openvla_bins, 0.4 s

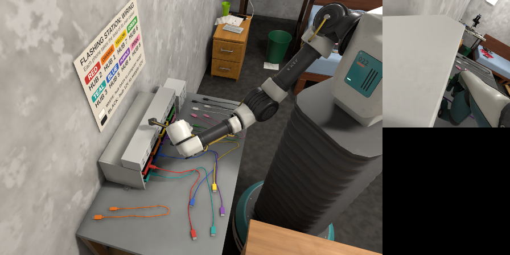R -68 46 1180, -21 58 78, 29 -73 62, 12, tips 18 28 107, 18 65 108, 7 43 74, -10 40 66, -21 39 60. Base. Camera 1768, 0 -65 -76

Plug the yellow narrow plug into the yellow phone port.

171 119 126 133 127 150 28 128 128 128 128 128 128 128 128 128 128 128 128 128 128 128 128 128 128
